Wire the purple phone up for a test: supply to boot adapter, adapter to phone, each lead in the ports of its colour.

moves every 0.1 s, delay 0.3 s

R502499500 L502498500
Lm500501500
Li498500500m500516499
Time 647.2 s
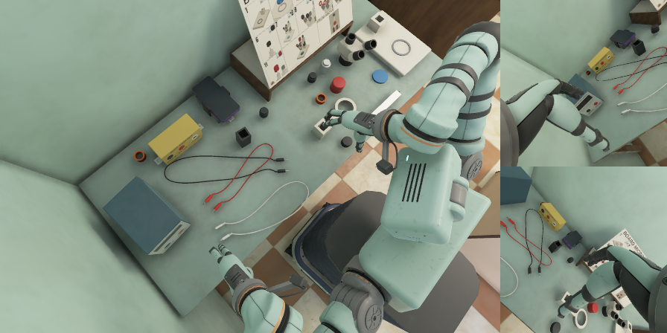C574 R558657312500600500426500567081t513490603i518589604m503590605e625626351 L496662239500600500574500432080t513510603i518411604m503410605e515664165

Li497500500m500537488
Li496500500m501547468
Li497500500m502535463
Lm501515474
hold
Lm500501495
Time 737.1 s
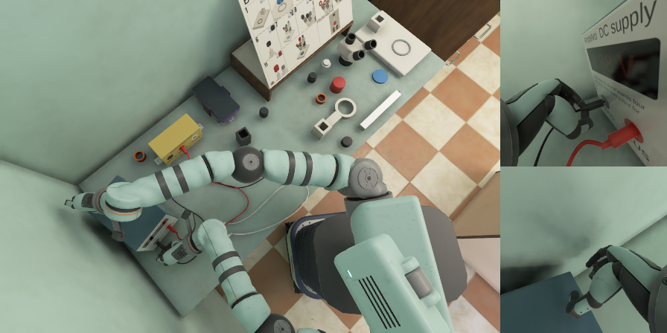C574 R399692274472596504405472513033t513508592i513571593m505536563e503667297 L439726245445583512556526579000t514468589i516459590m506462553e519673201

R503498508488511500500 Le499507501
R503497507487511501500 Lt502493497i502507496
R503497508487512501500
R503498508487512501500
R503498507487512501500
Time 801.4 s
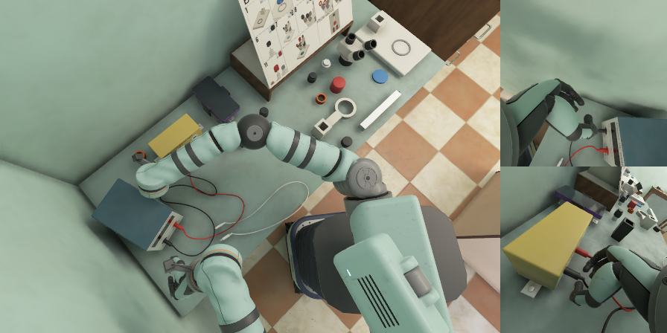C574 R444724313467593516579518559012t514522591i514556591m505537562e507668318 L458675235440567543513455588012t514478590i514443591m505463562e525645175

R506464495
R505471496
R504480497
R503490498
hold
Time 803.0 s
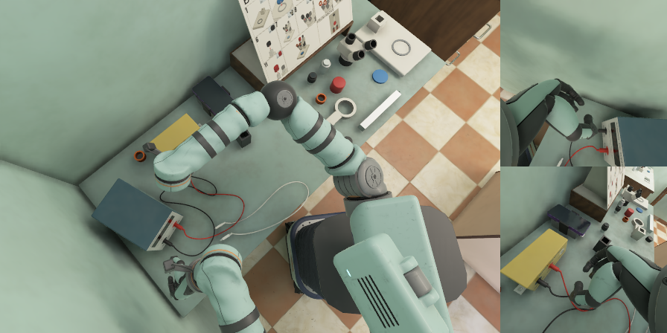C574 R460695308454589502568533566012t514522591i514556591m505537562e521650331 L458675235440567543513455588012t514478590i514443591m505463562e525645175

R525465480488484515500
R522468481490486513500
R517474485493490510500
R511482489495493506500
R505490494
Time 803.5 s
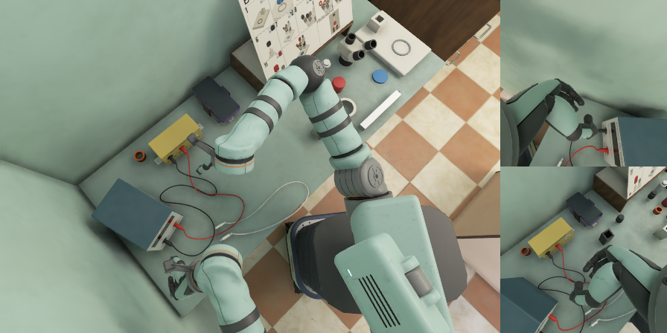C574 R475676297434568467531564570012t514522591i514556591m505537562e538651348 L458675235440567543513455588012t514478590i514443591m505463562e525645175

hold
R501498499
hold
hold
Lt500502503i500497505m500500504
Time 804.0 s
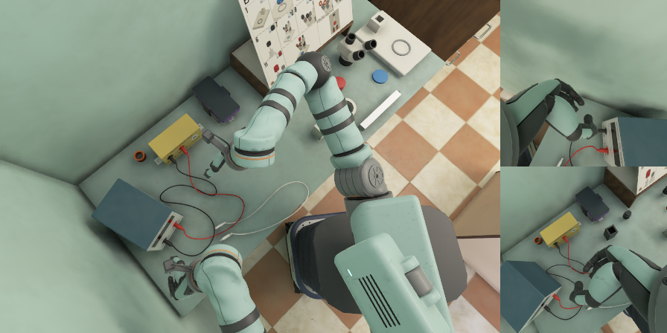C574 R478670293433561457520570568012t514522591i514556591m505537562e542651351 L458675235440567543513455588012t514478590i514443591m505463562e525645175

Lt500511511i500487512m499499517
Lt500523514i502476513m499482536
Lt500528509i503476507m499454537
Lt498522502i503483501m499455524
Li502491499m499465507
Lm500484500
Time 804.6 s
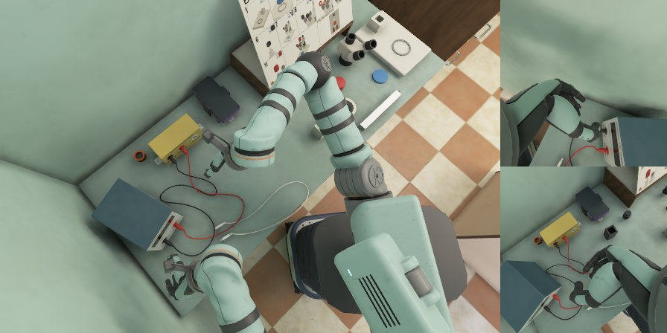C574 R478670293433561457520570568012t514522591i514556591m505537562e542651351 L458675235440567543513455588042t514494604i515423605m504456591e525645175

hold
hold
B499499496
B498497489
B497495481
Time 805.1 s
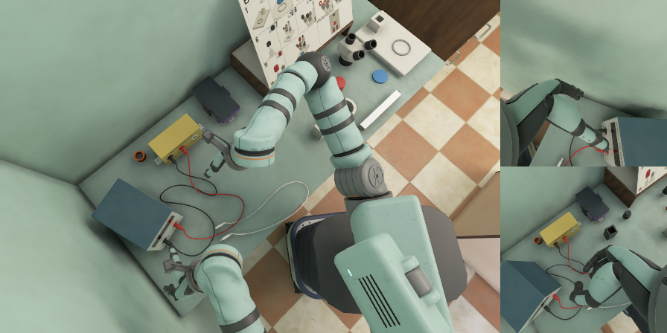C574 R478670293433561457520570568012t514522591i514556591m505537562e542651351 L458675235440567543513455588080t512510603i517412605m504411606e525645175

B496493473
B494491465
B493489457
B491487451
B490486445
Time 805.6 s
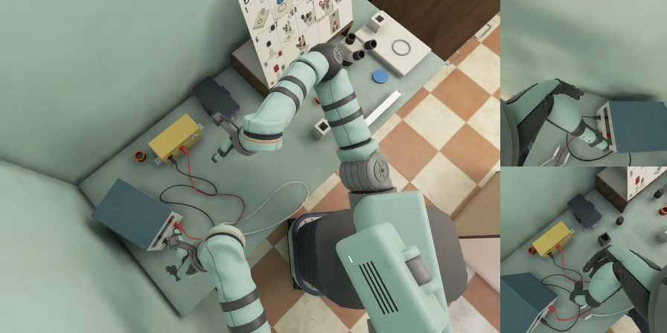C574 R484670305430561462525570567012t514522591i514556591m505537562e549651357 L459675249443567547519455587080t512511603i517412605m504411605e523645183

R502498499500500501500 B489485439
B489484434
B488482430
B487481426
B486481423
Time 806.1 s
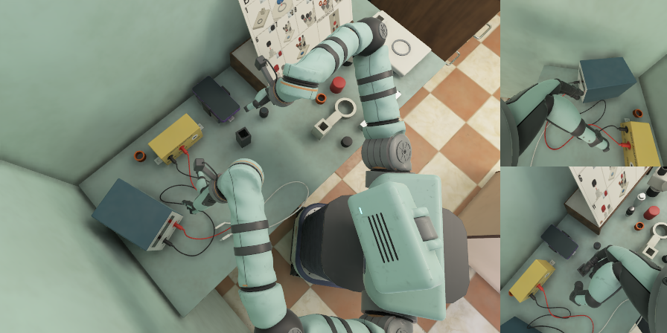C574 R505670339423560477537570560012t514522591i514556591m505537562e578651376 L470675289454567558537455581080t512511603i517412605m504411605e518645210

B486481421
B485480419
B485479418
B485480419
B486480419
